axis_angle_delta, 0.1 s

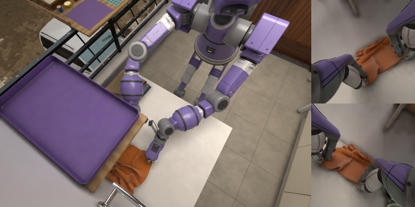R 726 -123 819, 20 8 -98, 97 12 21, 1, tips 17 36 126, 21 52 126, 3 52 126, -13 47 122. L 710 19 818, 21 -1 -98, -97 -10 -21, 0, tips 17 -38 125, 23 -52 126, 4 -51 125, -12 -47 122. Base. Camera 761 105 1739, -33 -23 -92, -55 83 -1

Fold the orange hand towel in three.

right position: -0.4 0.0 0.0; rotation: -0.29 0.96 -0.05 0.3; gripper: 0.0; thumb: 0.1 2.3 -0.9; index: -0.1 -1.1 -0.4; middle: 0.1 -0.7 -0.3; ring: 0.0 0.1 0.0
left position: -0.3 0.2 0.2; rotation: 0.00 0.00 -1.00 0.7; thumb: 0.0 -1.9 -0.7; index: -0.3 1.2 -0.5; middle: 0.0 0.4 -0.2; ring: 0.0 0.0 0.0
base: 0.0 0.0 0.0
